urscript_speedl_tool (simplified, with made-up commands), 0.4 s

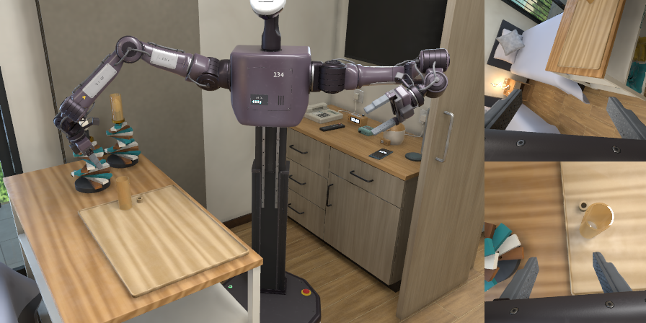R -571 753 1673, 34 91 22, 54 0 -84, 70. L 394 478 1362, -86 50 -10, 39 77 51, 110. Base. Camera 951, 0 41 91, 100 0 0

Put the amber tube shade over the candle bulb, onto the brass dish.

right: speedl(in_tool([0.082, 0.110, 0.092, 0.27, 0.17, -0.56]), a=5)
right: rq_move(93)
left: speedl(in_tool([-0.002, 0.001, -0.001, 0.00, 0.00, 0.00]), a=5)
left: rq_move(0)
set_base([0.000, 0.000, 0.000])
